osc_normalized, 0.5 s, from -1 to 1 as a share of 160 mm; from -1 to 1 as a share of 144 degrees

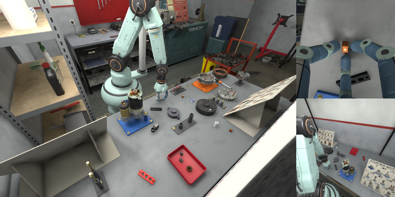R 224 178 21, 0 0 -100, 100 -8 0, 21, tips 0 -18 146, 16 9 147, -16 9 147. Base. Camera 803 -302 658, -64 41 -65, 55 84 -1

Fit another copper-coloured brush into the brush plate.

[0.000, 0.000, 0.000, 0.000, 0.000, 0.000, 0.92, 0.000, 0.036, 0.001, -0.040, -0.022, 0.005, 0.049, -0.025, 0.001, 0.000, 0.000, 0.000]
